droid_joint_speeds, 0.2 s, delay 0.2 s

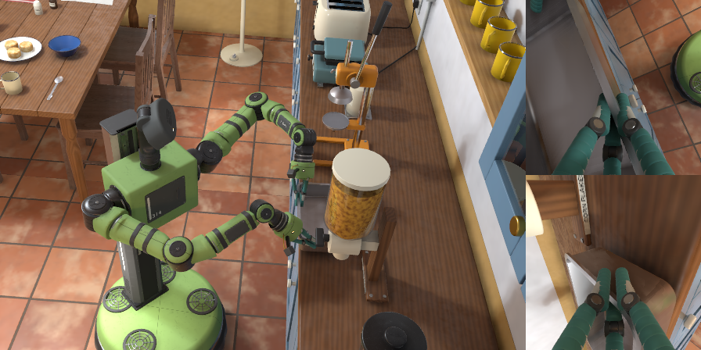R joints 85 -15 -73 69 -132 62 99, 544 289 65, 54 58 -61, 0 -73 -69, 7. L joints 62 109 -50 117 -56 67 -34, 383 380 63, 42 -41 -81, -69 -72 1, 7. Torso joints 595. Camera 1272 -708 1501, -51 52 -69, 67 74 6

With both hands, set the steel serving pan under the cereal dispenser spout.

[0.01, 0.15, 0.11, -0.42, 0.24, -0.22, -0.49, 1.00, 0.12, -1.03, 0.26, -0.39, -0.68, 0.51, 0.42, 1.00, 0.002]
